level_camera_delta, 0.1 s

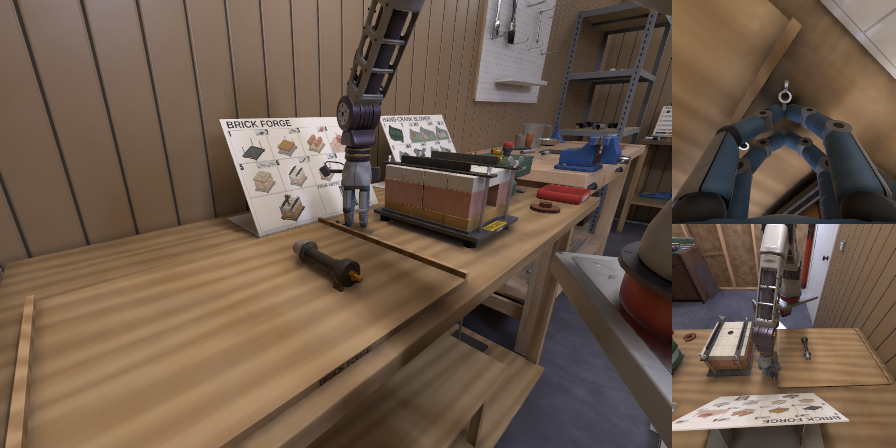R 48 252 730, 0 100 0, 19 0 98, 0, tips 18 -7 146, 18 9 147, -18 6 146, -18 -6 146. Base. Camera 1096, 0 34 94, 100 1 0

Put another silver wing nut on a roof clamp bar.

R500500500500500500499t500508496i500487493m500489495r500511494 B500500500
